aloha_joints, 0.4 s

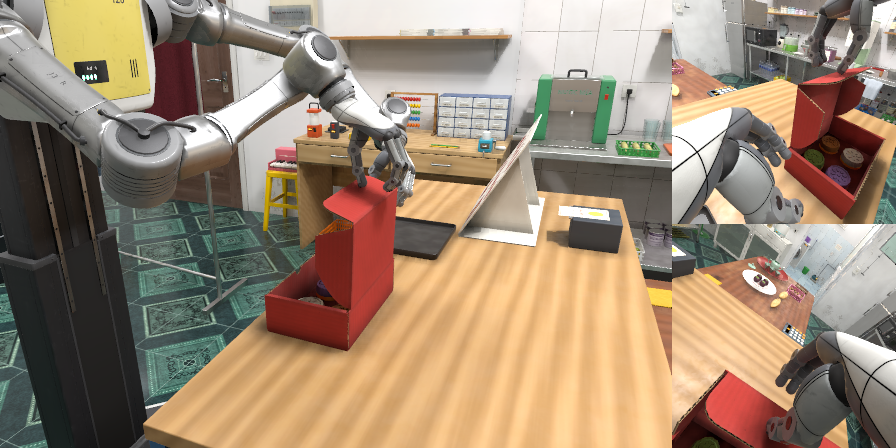R joints 56 12 -58 97 18 -98 74, 647 78 1114, 2 0 -100, 100 0 2, 38, tips 14 24 134, 24 78 136, 6 78 135, -11 78 131. L joints 43 69 -78 82 -25 37 131, 575 274 1017, -32 -55 -77, -86 51 0, 49, tips 13 -18 134, 25 -83 135, 6 -83 135, -11 -84 131. Torso joints 914. Base. Camera 943 -759 1366, -38 85 -35, 91 41 -1
[0.758, 1.207, -1.353, 1.435, -0.434, 0.640, 2.292, 0.47, 0.013, -0.018, 0.134, 0.025, -0.083, 0.135, 0.006, -0.083, 0.135, -0.011, -0.084, 0.131, 0.970, 0.207, -1.007, 1.699, 0.306, -1.713, 1.286, 0.36, 0.014, 0.024, 0.134, 0.024, 0.078, 0.136, 0.006, 0.078, 0.135, -0.011, 0.078, 0.131, 0.914, 0.000, 0.000, 0.000]

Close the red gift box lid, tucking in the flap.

[0.761, 1.209, -1.354, 1.436, -0.435, 0.641, 2.295, 0.47, 0.013, -0.019, 0.134, 0.025, -0.083, 0.136, 0.006, -0.083, 0.135, -0.011, -0.084, 0.131, 1.005, 0.188, -0.974, 1.555, 0.545, -1.705, 1.249, 0.36, 0.014, 0.024, 0.134, 0.025, 0.077, 0.136, 0.006, 0.077, 0.136, -0.011, 0.078, 0.131, 0.912, 0.000, 0.000, 0.000]
